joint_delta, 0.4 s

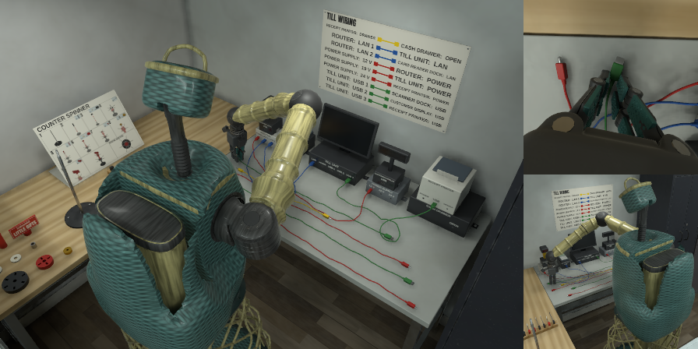R joints 104 -11 55 79 -67 -53 11, 686 327 31, 3 8 -100, 93 -36 0, 15. Torso joints 679. Base. Camera -584 -715 1314, 62 44 -65, 56 -83 -3

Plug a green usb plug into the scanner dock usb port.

R523464518431546456601493 B500500500
